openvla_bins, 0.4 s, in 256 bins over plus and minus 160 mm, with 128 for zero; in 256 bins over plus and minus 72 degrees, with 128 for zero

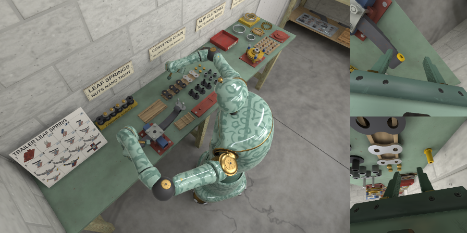R 45 -362 1585, 33 -13 93, -88 -41 26, 38. L -221 198 1117, -1 53 85, -21 83 -52, 70. Base. Camera 1268, 0 -53 -85

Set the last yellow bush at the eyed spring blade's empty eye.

111 103 187 154 129 108 88 157 143 112 128 155 171 162 128 128 128
